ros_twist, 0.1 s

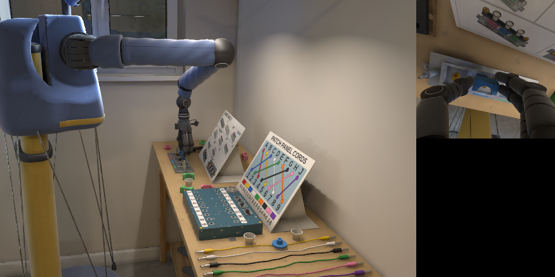R 599 -73 928, 1 -3 -100, -3 -100 3, 45, tips 0 -35 177, 15 28 177, -15 37 178. Base. Camera -225 -1920 1566, 45 85 -27, 89 -46 2

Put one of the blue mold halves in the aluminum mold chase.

twist: {linear: {x: 0.001, y: -0.001, z: -0.023}, angular: {x: 0.00, y: 0.00, z: 0.00}}
gripper: {position: 0.030}
thumb: {thumb_x: 0.000, thumb_y: 0.000, thumb_z: 0.000}
index: {index_x: 0.000, index_y: 0.000, index_z: 0.000}
middle: {middle_x: 0.000, middle_y: 0.000, middle_z: 0.000}
cmd_vel: {linear: {x: 0.000, y: 0.000}, angular: {z: 0.00}}
